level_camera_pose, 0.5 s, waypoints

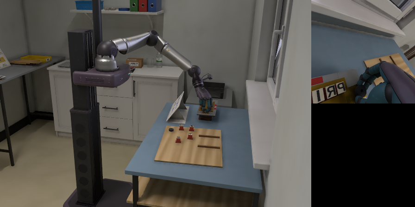R 301 672 1769, 0 100 1, 47 1 -88, 18, tips 14 30 124, 25 63 125, 6 63 125, -10 43 56, -22 42 51. Base. Camera 750, 0 34 94, 100 -1 0
R575668692500600501547501412018t500500500i500500500m500500500r500500500l500500500 B500500500

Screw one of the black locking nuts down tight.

R576668692500600500460500408004t504517495i497490497m500493496
